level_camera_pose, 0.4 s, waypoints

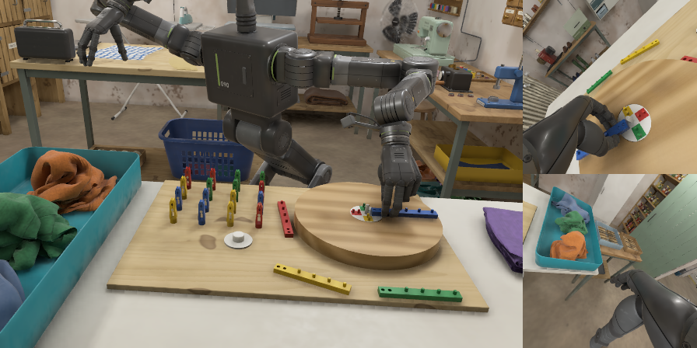R -428 236 1244, 0 100 0, -62 0 -79, 96, tips 15 -12 123, 21 106 124, 4 106 125, -13 107 122, -28 104 102. L 295 450 819, 5 100 -1, 3 0 100, 14, tips 15 -31 125, 24 -60 126, 6 -60 125, -10 -42 56, -22 -42 51. Base. Camera 510, 2 42 91, 100 -4 0
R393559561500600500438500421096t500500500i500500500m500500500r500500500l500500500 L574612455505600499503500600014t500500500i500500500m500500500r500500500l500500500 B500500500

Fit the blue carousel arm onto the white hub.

L573609455504600499503501600020t500503500i500496500m500496500l501501501
